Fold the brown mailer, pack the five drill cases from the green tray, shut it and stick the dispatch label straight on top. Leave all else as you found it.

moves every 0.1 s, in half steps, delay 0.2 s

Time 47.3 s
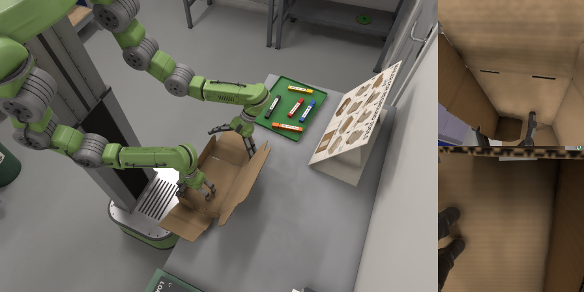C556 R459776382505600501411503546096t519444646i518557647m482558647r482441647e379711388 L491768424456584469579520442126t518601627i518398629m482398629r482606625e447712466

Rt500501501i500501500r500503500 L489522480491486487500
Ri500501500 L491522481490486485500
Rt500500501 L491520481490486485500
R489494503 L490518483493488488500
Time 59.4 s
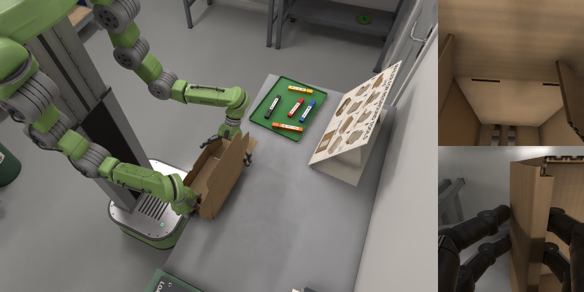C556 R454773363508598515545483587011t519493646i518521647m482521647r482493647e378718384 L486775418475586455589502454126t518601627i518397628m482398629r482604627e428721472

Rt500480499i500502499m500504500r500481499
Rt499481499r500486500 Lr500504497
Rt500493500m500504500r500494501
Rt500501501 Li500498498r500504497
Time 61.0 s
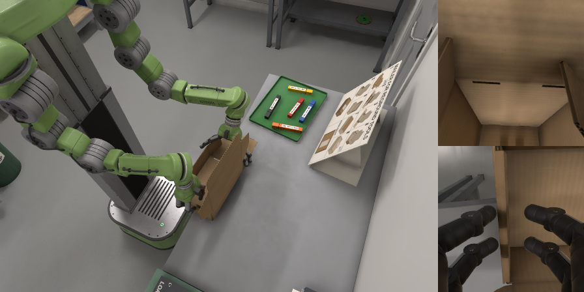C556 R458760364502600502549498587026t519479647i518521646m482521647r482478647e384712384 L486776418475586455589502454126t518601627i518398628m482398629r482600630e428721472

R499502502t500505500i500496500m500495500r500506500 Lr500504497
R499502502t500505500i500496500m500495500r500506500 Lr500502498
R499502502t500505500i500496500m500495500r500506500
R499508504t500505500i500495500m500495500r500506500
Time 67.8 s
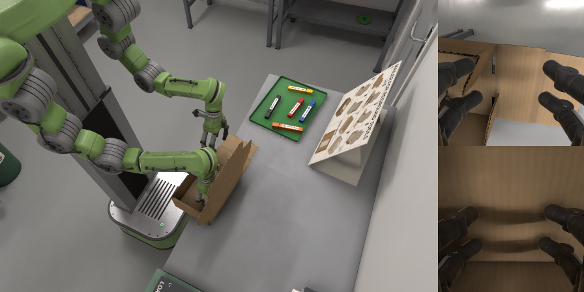C556 R473775376501600500549499587061t518462647i518539647m482537647r482462646e396715386 L478757427493598483548518586064t518538646i518457647m482463646r482538647e417712474

L534552590472494513500
L531564585472494513500
L530572579474494512500
Ri500503501 L530582572479494507500
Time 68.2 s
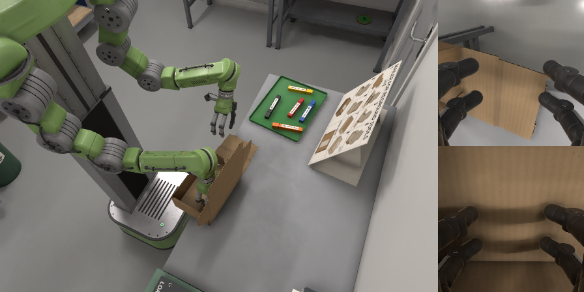C556 R473775376501600500549499587061t518462647i518539647m482537647r482462647e396715386 L485765447484591461541542581060t518538646i518462647m482463646r482538647e419715478

L529592560486496505500
Ri500503501r500496501 L522602541
L515594521
Ri500503501 L506558508
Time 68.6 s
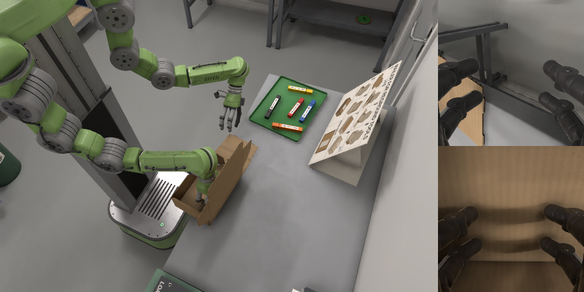C556 R473775376501600500549500587061t518462647i518539647m482537647r482462647e396715386 L491779460480582446535557574060t518538646i518462647m482463646r482538647e429718482

Ri500503501
Ri500503501r500497501
Rr500498501
Ri500502501 L498504491
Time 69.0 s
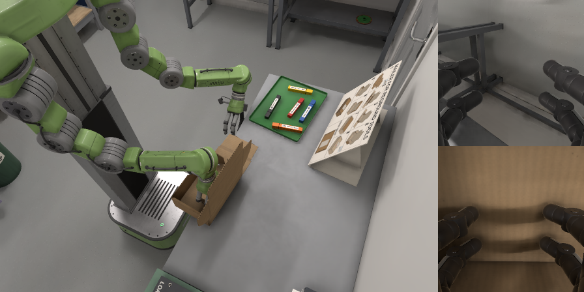C556 R473775376501600500549500587060t518462647i518538647m482537647r482461647e396715386 L493794465480581445535558573060t518538646i518462647m482463646r482538647e434719484

L491520471
Rr500498501 L485522456
Ri500501501 L488494470
L497462489
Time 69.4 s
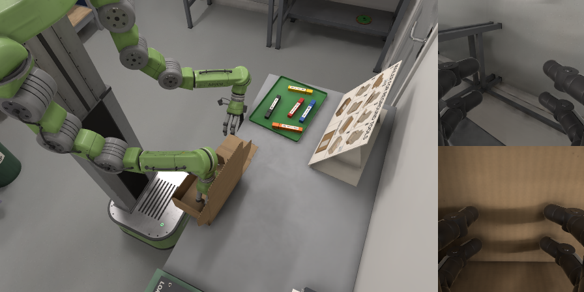C556 R473775376501600500549500587060t518462647i518539646m482537647r482461647e396715386 L493796462480582446535558574060t518538646i518462647m482463646r482538647e433720483

Rr500499501 L499448498502500499500
L497444495505500497500
L494436490509500496500
Ri500500501r500500501 L492428483514500495500
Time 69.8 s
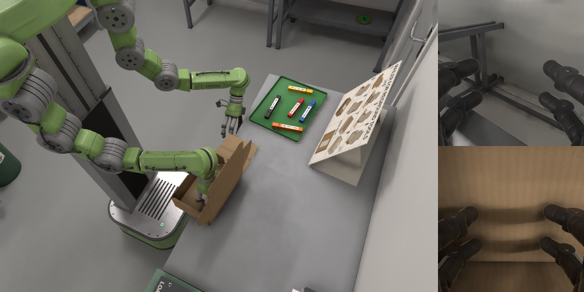C556 R473775376501600500549500587060t518462647i518539646m482537647r482461646e396715386 L491790459481582447535556575060t518538646i518462647m482463646r482538647e430720481

Rm500501500 L495418474519502493500
L500414463521504491500m500498500
L510414449524506490500
Rr500501501 L517422436524506490500m500497500
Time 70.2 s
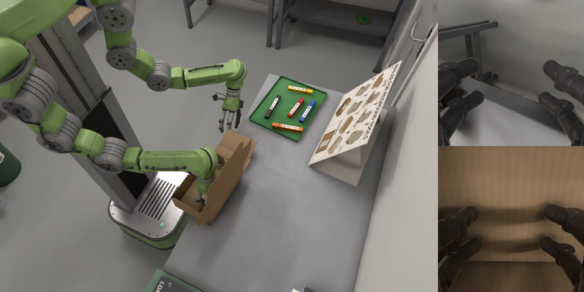C556 R473775376501600500549500587060t518462647i518539646m482537647r482461646e396715386 L490776456485588455537547580060t518538646i518462647m482464646r482538647e423717479

L524430426522508489500
Ri500499502 L524438419518510488500
L521446415515510490500m500499500
L510456411512508493500m500501500e535484464
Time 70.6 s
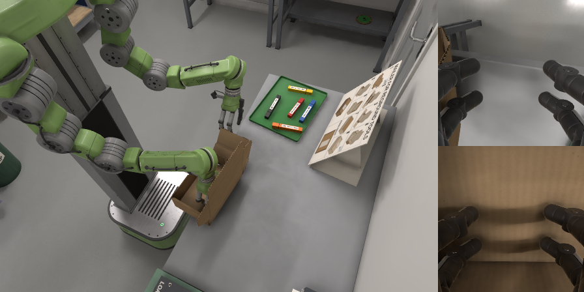C556 R473775376501600500549500587061t518462647i518539646m482538646r482461646e396715386 L493761447490595469543532585059t518538646i518463647m482463646r482538647e425713476

Rr500502501 L486468413511504497500e517490467
Ri500499501 L466478420508502500500i500498500
Ri500498501 L460484435505502504500
L462494450502500507500
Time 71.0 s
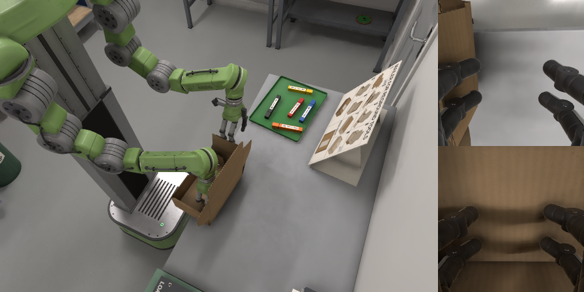C556 R473775376501600500549499587060t518462647i518539647m482538646r482461646e396715386 L495750427495598482550518585059t518538646i518463647m482462646r482538647e431709469

Rr500502501 L464504457i500498499
L465516459
Ri500497501 L467526462
Rr500503502 L469536469
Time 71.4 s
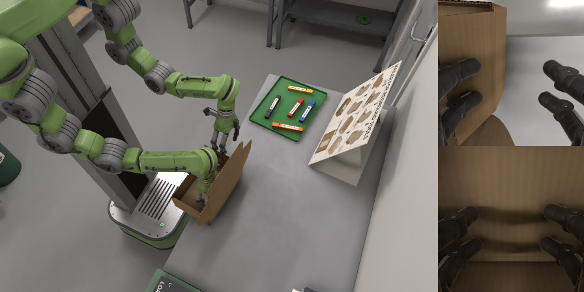C556 R473775376501600500549499587061t518462647i518539647m482538646r482461646e396715386 L488748417492599485550517585059t518538646i518463647m482462646r482538647e430707465

L475546477i500496501
Rr500503501 L481554486t500496500i500502501m500503500r500496500
Ri500496500r500503501 L492560498t500495500i500504501m500505500r500495500
L500562506t500495500
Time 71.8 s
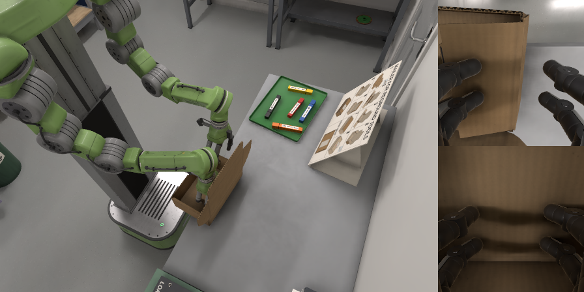C556 R473775376501600500549499587061t518462647i518539647m482538646r482462647e396715386 L481755409492598484550517585058t518538646i518464646m482464646r482538647e427710465

L502554507502500501500t500495500i500504501m500504501r500495500
Ri500495500 L501536502t500495500i500499500m500499500r500495499
L500520500t500495500i500499500r500494499
Ri500494501 L500512500t500495500m500498500r500495500
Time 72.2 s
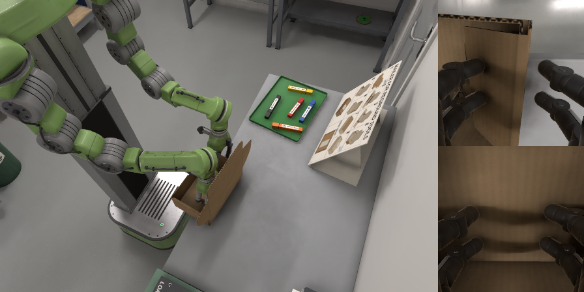C556 R473775376501600500549500587061t518462647i518539647m482538646r482462647e396715386 L480766409491598484550518585049t518532646i518467646m482468646r482533647e425714466

L500506500t500495500r500496500
L499506502t500495500r500496500
Ri500494500 L499506502t500495500r500495500
Rr500504500 L499506502t500495500
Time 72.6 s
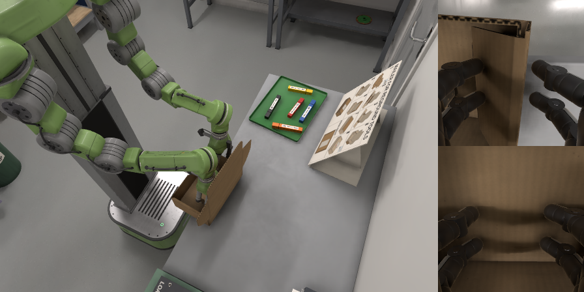C556 R473775376501600500549500587061t518462647i518539647m482538646r482462647e396715386 L480769409492598484550518585044t518526646i518466646m482466646r482527646e425714466

Ri500493500 L500506500t500495500r500496500
L501508502t500495500r500496500
L503510505t500501500r500496500
L504510509r500496500
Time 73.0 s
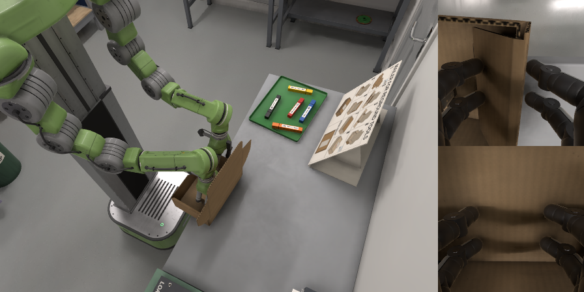C556 R473775376501600500549500587061t518462647i518539646m482538646r482461647e396715386 L480769409492598484550518585038t518521647i518466646m482466646r482522646e425715466

L506512510r500496500
Ri500492500 L507512512m500500501r500496500
Rr500505501 L507512512r500496500
L505510512r500496500
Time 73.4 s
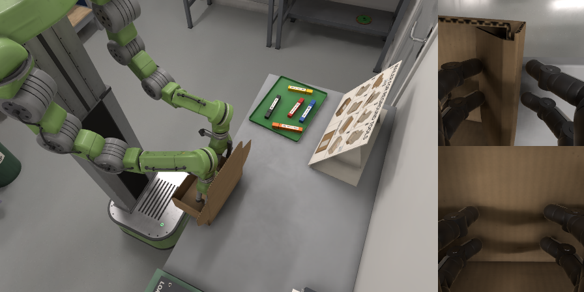C556 R473775376501600500549499587060t518462647i518539646m482538646r482461646e396715386 L481770410492598484550518585039t518521647i518466646m482465646r482519646e425715466

L504510507i500500501m500501500r500495500
L501510504i500500501
Ri500491500r500506501 Li500501500r500495500
Li500501500m500501500r500495500
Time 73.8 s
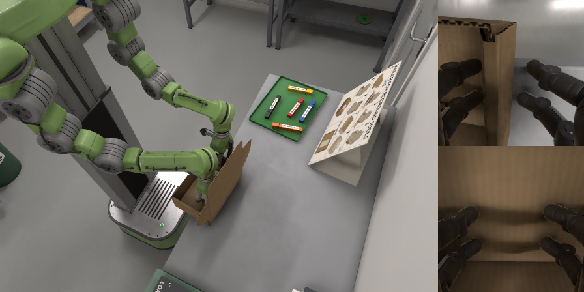C556 R473775376501600500549500587060t518462647i518539646m482538646r482461646e396715386 L482772412492598484550518585040t518522647i518465646m482464647r482514646e425715467

Lm500501500r500495500
Lr500495500
Lt500498499i500504499m500504499r500498499
Ri500490500 Lt500493498i500512498m500512498r500492496
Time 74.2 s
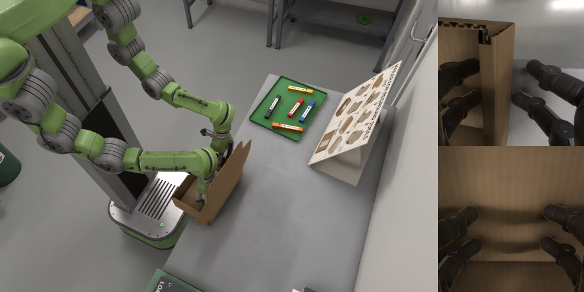C556 R473775376501600500549500587060t518462647i518539646m482538646r482462647e396715386 L482773412492598485550518585042t518522647i518464647m482463647r482508647e425716467

Lt500485494i500524494m500524494r500482489
Rr500507500 Lt500479491i500534489m500534489r500473482
Lt500482491i500534487m500534487r500472480
Lt500490495m500532488
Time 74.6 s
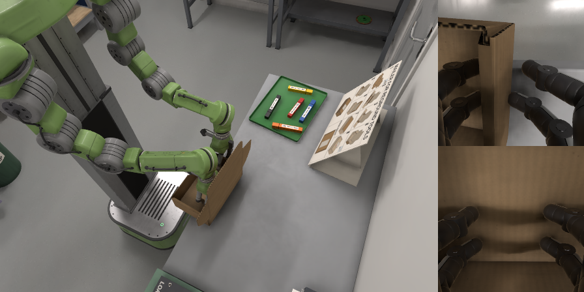C556 R473775376501600500549500587060t518462647i518539646m482538646r482462647e396715386 L482773412492598485550518585030t518515644i518468646m482468646r482504645e425716467

Li500526489m500527490r500471480
Lt500490497i500520493m500521493r500469481
hold
Rr500507501 Li500521492r500469480
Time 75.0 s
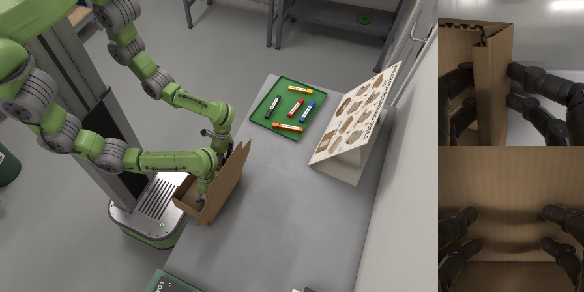C556 R473775376501600500549500587059t518462647i518537646m482538646r482462646e396715386 L482774412491599485549517585004t518502639i518482643m482481642r482501643e425716467

Rm500499500 Lt500491495m500523491r500469478
Ri500492501 Lt500497498i500514495m500514495r500478486
Rm500499500 Lt500502501i500507498m500508498r500484491
Rm500500501 Lt500504502i500502499m500503499r500488494
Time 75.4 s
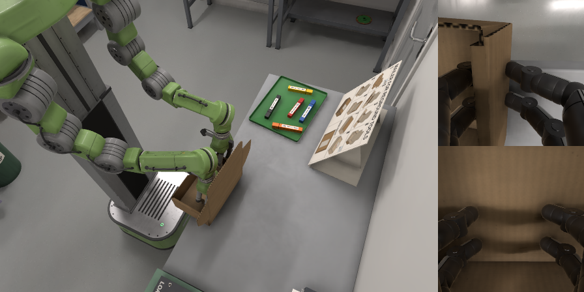C556 R473775376501600500549500587059t518462647i518537646m482538646r482461647e396715386 L482773413492599485549517585003t518501641i518481644m482480644r482500644e425716467

Rm500501500r500508500 Lt500506503i500499500m500499500r500491496
Ri500493500 Lt500506503i500497501m500497501r500493497
Ri500494500r500509500 Lt500506502r500496498
Lt500505502i500497501m500497501r500498499
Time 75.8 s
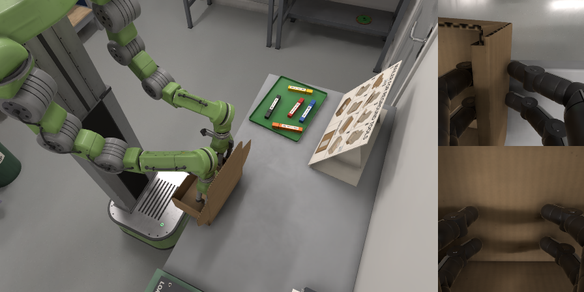C556 R473775376501600500549500587058t518462647i518536647m482538647r482461647e396715386 L482773413492599485549517585008t518504642i518480645m482479645r482500645e425716467

L499500496i500498500m500498500
Ri500494500m500499500 Lt500503501i500497500m500497500r500498499
Rr500509500 Lr500498499
Ri500495500 Li500498500m500498500
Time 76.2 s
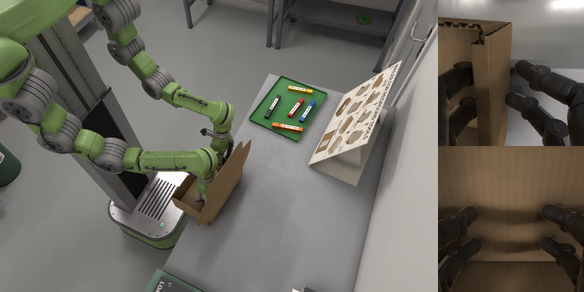C556 R473775376501600500549500587059t518462647i518537647m482538647r482461647e396715386 L482773413492599485550517585019t518511645i518476646m482475646r482502646e425716467

Rr500509500 Lt500501501i500498501r500498500
Lm500498501r500498500
Rr500509500
Lt500501500m500499500r500498499
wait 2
Li500499500
Ri500495501r500510500
hold
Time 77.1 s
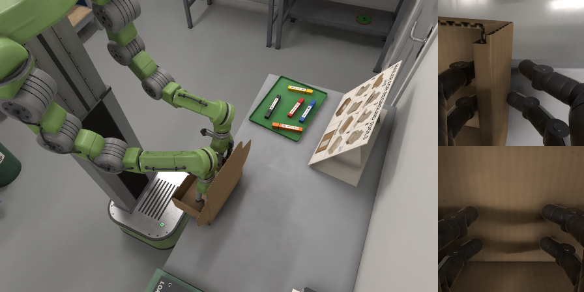C556 R473775376501600500549500587059t518462647i518537646m482538647r482462647e396715386 L482773412492598485550517585025t518514646i518473647m482472646r482503646e425716467

Lr500499500
hold
hold
hold
Lm500499500r500498499
hold
hold
hold
Ri500495501
hold
hold
Ri500496500
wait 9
Ri500496501
hold
hold
Rm500501500r500509499
hold
hold
Ri500496501m500501500r500505500
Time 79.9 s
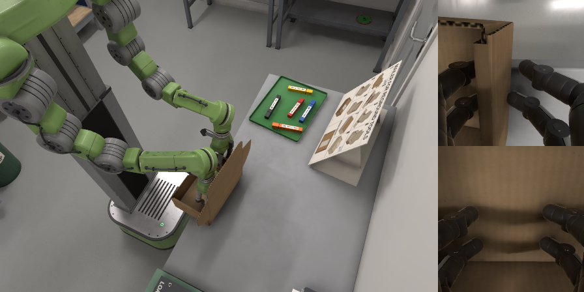C556 R473775376501600500549500587060t518462647i518538646m482538647r482462646e396715386 L482773412492598485550517585026t518514646i518472647m482471646r482503646e425716467

Rr500500501 Li500501500m500501500r500500499
Rr500498501 Lt500503500i500503500m500504501r500507501
Rt500502500r500496501 Lt500506500i500506500m500507501r500515501
Ri500497501r500495501 Lt500506500i500506500m500507500r500517500
Rr500493501 Lm500505500r500513500
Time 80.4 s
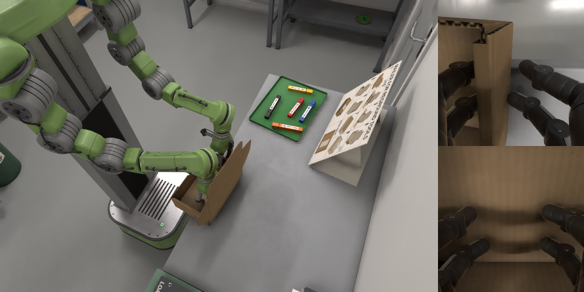C556 R473775376501600501549499587060t518461646i518537646m482537646r482470646e396715385 L482773412492598485550517585026t518515646i518473647m482472646r482504646e425716467

Ri500498501r500492501
Rm500502501r500491501 L503490490505502497500
Rt500503500r500490501 L511470476515504492500
Ri500499502r500490502 L512452470520504489500
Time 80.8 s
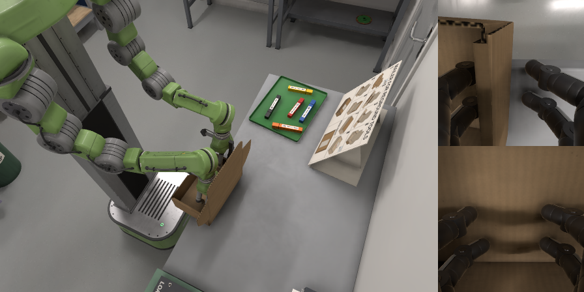C556 R473775376501600501549499587059t518461646i518537646m482537646r482469646e396715386 L482773412492598485550517585026t518521646i518478647m482478647r482520647e425716467

Rr500490502 L508444477515502492500
Rr500490502 L506442487510500494500
Rt500502500 L505440491508500494500
Ri500500501r500489501 L503452490507500496500t500496500i500505500m500505500r500495500
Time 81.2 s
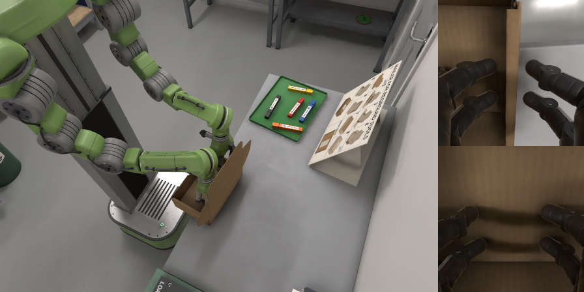C556 R473775376501600501549499587058t518462647i518536647m482538647r482466646e396715386 L484765408498600495552505585026t518521646i518479647m482479647r482521647e428712461

Rt500499500i500501501r500489501
Rr500488501 L499498496t500496500i500505500m500505500r500495500
Ri500502501 L497504497t500496500i500505500m500505500r500495500
Rt500498500i500503501r500488501 L497502495t500496500i500505500m500505500r500495500
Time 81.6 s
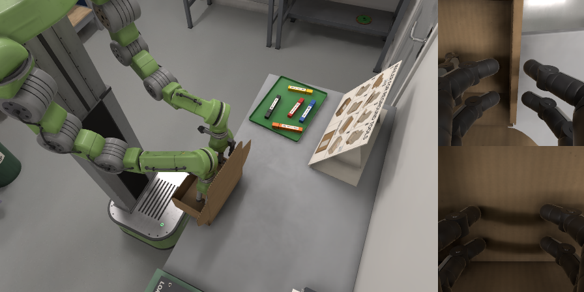C556 R473775376501600501549499587056t518464647i518535647m482538647r482464646e396715386 L485756407501600500552500585020t518518646i518482647m482482647r482518647e430708458

Lt500496500i500505500m500505500r500495500
Rr500488501 L499508498t500496500i500505500m500506500r500495500
Ri500504501m500500499 L499518498t500496500i500505500m500505500r500495500
L501526498t500496500i500505500m500506500r500495500
